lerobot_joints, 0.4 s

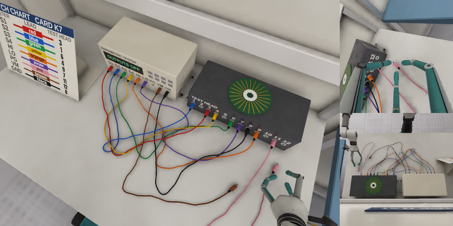R joints 112 93 -105 94 -101 43 14, 641 -579 56, 73 -10 -68, -67 9 -73, 35, tips 0 -24 200, 20 12 199, -20 12 199. Torso joints 253. Base. Camera 386 -288 724, 40 21 -89, 47 -88 0
{"j1.pos": 111.9, "j2.pos": 92.6, "j3.pos": -105.4, "j4.pos": 94.3, "j5.pos": -101.4, "j6.pos": 42.8, "j7.pos": 13.8, "grip.pos": 20, "thumb_x.pos": 0.0, "thumb_y.pos": -23.7, "thumb_z.pos": 199.5, "index_x.pos": 20.3, "index_y.pos": 12.5, "index_z.pos": 199.2, "middle_x.pos": -20.5, "middle_y.pos": 11.8, "middle_z.pos": 199.5, "t1.pos": 253.0, "forward.pos": 0.0, "left.pos": 0.0, "turn_left.pos": 0.0}

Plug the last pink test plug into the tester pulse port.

{"j1.pos": 111.1, "j2.pos": 90.7, "j3.pos": -105.9, "j4.pos": 93.2, "j5.pos": -102.1, "j6.pos": 41.6, "j7.pos": 15.3, "grip.pos": 17, "thumb_x.pos": 0.0, "thumb_y.pos": -19.7, "thumb_z.pos": 199.5, "index_x.pos": 17.8, "index_y.pos": 10.0, "index_z.pos": 199.2, "middle_x.pos": -17.5, "middle_y.pos": 10.3, "middle_z.pos": 199.5, "t1.pos": 253.1, "forward.pos": 0.1, "left.pos": 0.1, "turn_left.pos": 0.0}
